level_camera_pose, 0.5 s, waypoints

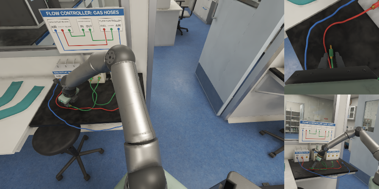R -453 638 552, -42 89 17, 38 1 93, 24. Base. Camera 675, 0 71 70, 100 0 0
R387660388458589517538501593024 B500500500

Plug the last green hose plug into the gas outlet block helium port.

R386664391458589517538501593024
